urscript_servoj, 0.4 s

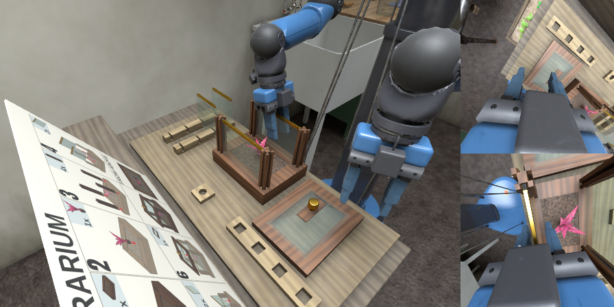R joints -12 -13 106 17 -89 -75, 353 -93 121, 1 29 -96, 100 -5 0, 33. L joints -8 -1 107 -6 -97 30, 464 185 188, 18 8 -98, 40 -92 0, 51. Torso joints 831. Base. Camera 809 249 540, -48 -57 -67, -76 65 -2
servoj([-0.2068, -0.2209, 1.8484, 0.2889, -1.5503, -1.3060]) # right
rq_move(166) # right
servoj([-0.1387, -0.0105, 1.8724, -0.1011, -1.6948, 0.5255]) # left
rq_move(116) # left
set_torso([0.831])
set_base([0.000, 0.000, 0.0000])

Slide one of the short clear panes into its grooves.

servoj([-0.2066, -0.2224, 1.9022, 0.2891, -1.6002, -1.2910]) # right
